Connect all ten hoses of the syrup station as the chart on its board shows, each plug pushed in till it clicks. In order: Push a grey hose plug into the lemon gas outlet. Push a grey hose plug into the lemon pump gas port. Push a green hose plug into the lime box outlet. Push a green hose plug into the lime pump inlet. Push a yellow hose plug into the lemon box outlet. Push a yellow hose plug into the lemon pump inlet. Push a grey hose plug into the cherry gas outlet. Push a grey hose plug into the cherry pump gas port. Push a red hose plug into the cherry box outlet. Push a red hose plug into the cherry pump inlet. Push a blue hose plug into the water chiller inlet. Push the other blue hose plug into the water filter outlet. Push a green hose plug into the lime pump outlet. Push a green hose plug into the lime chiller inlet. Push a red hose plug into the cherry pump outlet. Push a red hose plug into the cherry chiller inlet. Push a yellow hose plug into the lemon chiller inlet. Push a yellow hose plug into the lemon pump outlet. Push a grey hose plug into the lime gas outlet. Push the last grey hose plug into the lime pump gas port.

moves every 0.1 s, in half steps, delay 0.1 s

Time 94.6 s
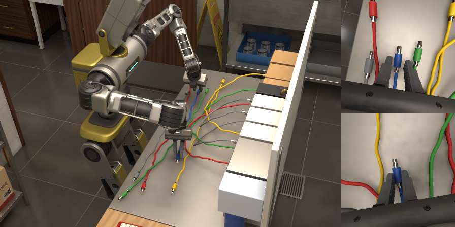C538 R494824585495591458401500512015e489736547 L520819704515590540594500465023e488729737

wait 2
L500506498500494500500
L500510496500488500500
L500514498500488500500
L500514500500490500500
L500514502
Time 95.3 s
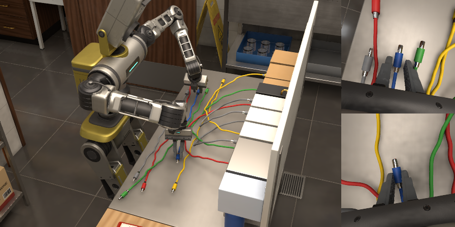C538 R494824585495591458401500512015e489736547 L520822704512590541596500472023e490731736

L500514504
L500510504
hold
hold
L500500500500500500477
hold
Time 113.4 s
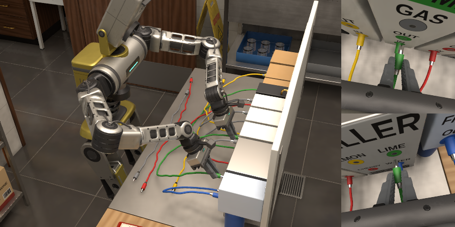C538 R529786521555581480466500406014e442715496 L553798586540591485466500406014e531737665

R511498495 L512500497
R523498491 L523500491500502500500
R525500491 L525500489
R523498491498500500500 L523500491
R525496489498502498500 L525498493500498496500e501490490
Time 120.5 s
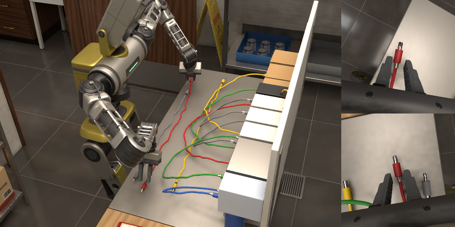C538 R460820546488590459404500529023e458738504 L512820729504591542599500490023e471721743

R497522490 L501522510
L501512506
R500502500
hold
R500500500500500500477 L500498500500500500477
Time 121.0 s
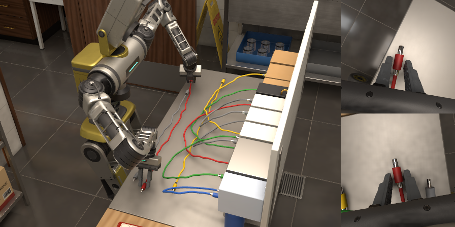C538 R460824544488590459404500528023e457740504 L512824731504590543599500490023e474722742

hold
hold
hold
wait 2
R512490497500498500500 L517486492498504498500
R527480491500496500500 L534470484496510496500
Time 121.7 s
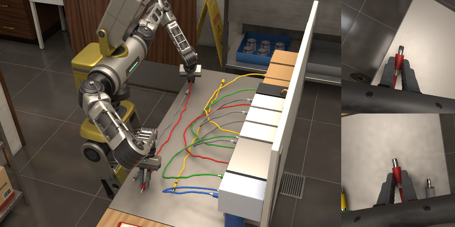C538 R460824544488590459404500528014e457740504 L512824731504590543599500490014e474722742

R543470485500492500500 L542444477493518495500
R552460482500488500500 L543424473489526495500e453488508
R556446483500484500500 L547414468489530493500
R555438486500482500500 L548414462489532493500
R553432486500480500500 L549420450489532493500
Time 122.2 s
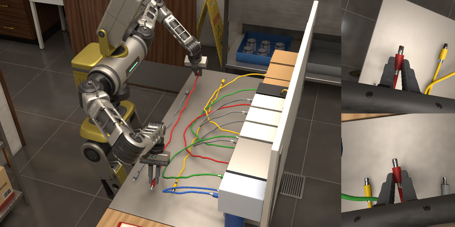C538 R471814541492591458402500519014e457731502 L523807725516593534596494471014e465719743

R551430486498478500500 L549428438489530493500
R549430488498476500500 L548440428489528493500
R547430492500474500500 L549450418491526495500
R544430495500472500500 L546458410491524495500
R540434497500472500500 L541460407491522495500
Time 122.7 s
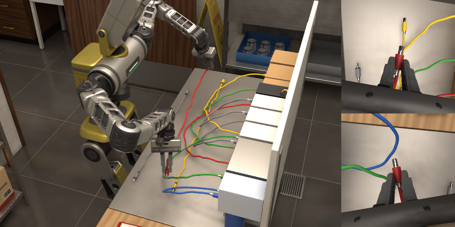C538 R485795538501590457400500498014e455718501 L537789707529594519583485447014e468720743

R534440502500470500500 L537460405491524495500
R531446504500470500500 L533460404489524495500
R529452505500472500500 L527460402489526493500
R529458505500472498500 L521462401489528493500
R527466505500470498500 L516464397489528493500
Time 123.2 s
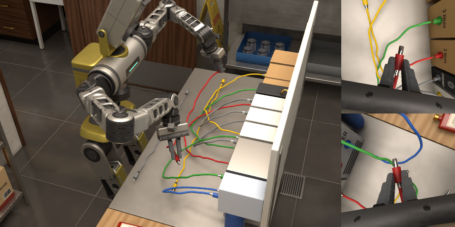C538 R495779538513590459404500470014e452709501 L547778681536593503568476431014e486724739

R527472507500470500500 L510468394489530493500
R531476506500472500500 L504474393489532493500e558502465
R533480506500472500500 L500480393487532493500e556498463
R533486506500470500500 L493488392487532493500e552500462
R533492506500470500500 L488494393487532493500
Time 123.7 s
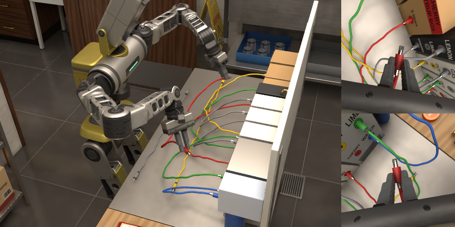C538 R503771540524590464416500445014e451706501 L549770652540590483544464418014e502725729

R535496504500472500500 L484500393487534493500
R535500506500470500500 L480504398487534493500
R535504506500470500500 L476510398487534491500
R535508506500472500500 L474514398487532491500
R535514506500472500500e506502501 L472516401487532493500e538516445
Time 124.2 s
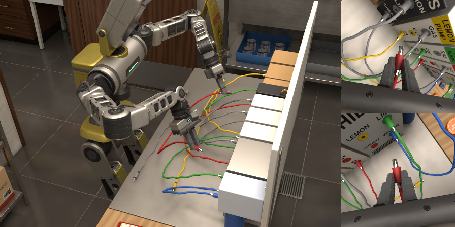C538 R512770542533590472435500424014e451707501 L545770623538584460514453413014e515729716

R535520506500470500500 L472516401487534493500e533516442
R537532506500470498500 L476516400487534493500e531520438
R537548506500472500500 L482520399489530493500
R536562502500478500500 L492530400489526495500
R538572496500486500500 L503540403491522495500
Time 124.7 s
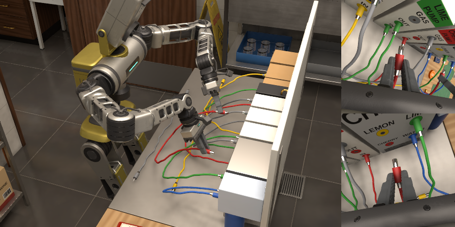C538 R522778543539590482458500409014e454710502 L539775595528576441484443419014e525734699

R537576490500492500500 L512552410494516497500
R535574488 L515560418496508498500e510532426
R531568488 L518566427498504498500
R527560489 L519566437
R521548491 L517554454
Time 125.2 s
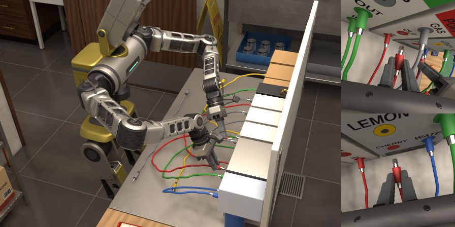C538 R532798541540590484465499406014e461721505 L542789571521572434472440425014e529744679

R513532494 L513538470
R506514499 L508520485
hold
hold
hold
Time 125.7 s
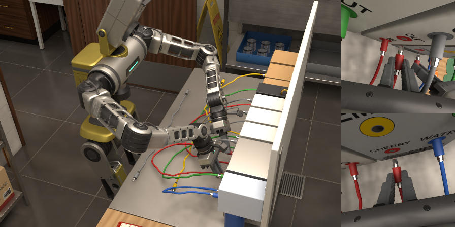C538 R535806540540590484465499406014e463725506 L545798563522572434472440425014e528749671

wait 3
R506500497 L506498499
R511500495502500500500 L510496497
R514500496 L511496493500500502500
R512500499 L511498493
R508500499
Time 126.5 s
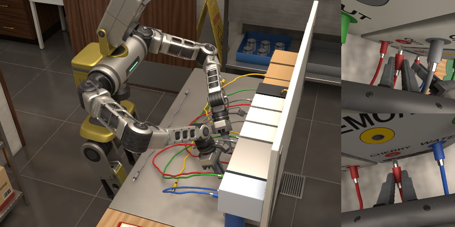C538 R537806539540590485465500406014e464725507 L546798563521572434472440425014e528748670

hold
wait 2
L500500500
R502500500
R508500497 L508500497
R513500494500498502500 L515500494498500500500
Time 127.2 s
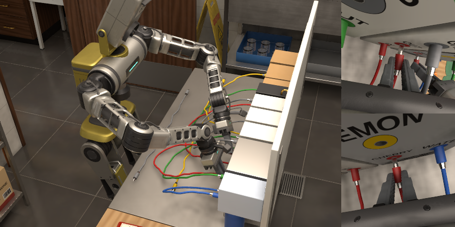C538 R539806539541590485465500406014e464725507 L547798562521573434472440425014e528748669

R512500497 L511498495
R504498500500500500500
R504498500
hold
L506500497
R511498495 L514498496500498498500
R519496492500500496500 L524498495500496496500
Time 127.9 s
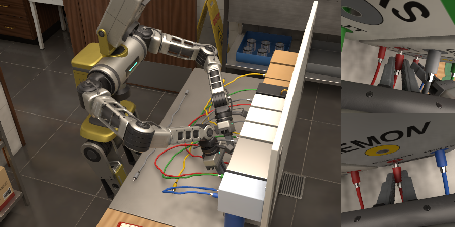C538 R540806538539591485465500406014e465725508 L549798561521572434473440425014e528748669

R527494487497502494500 L532498494497494494500e503494492
R534492482497502490500 L536496494497494494500
R534490480497502490500 L544494495497492492500
R540488477495502489500 L550494494495492491500
R539488475489502489500 L544494495491492495500
